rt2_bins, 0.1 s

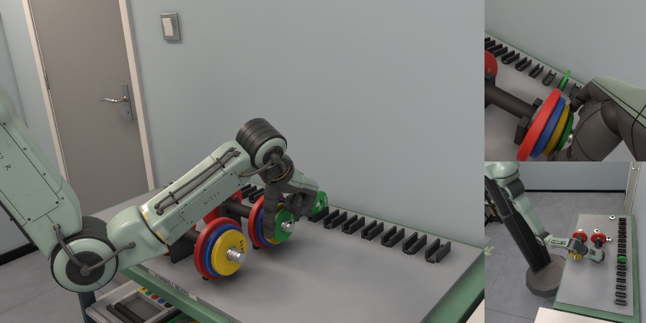R 592 194 90, -12 17 -98, 81 59 0, 45, tips 18 13 149, 20 100 150, 8 54 76, -13 52 67. Base. Camera 387 -696 554, 13 93 -33, 98 -17 -8

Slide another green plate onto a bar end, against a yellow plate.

0 128 128 128 128 128 128 125 128 124 128 128 132 128 128 129 130 128 127 130 128 128 128
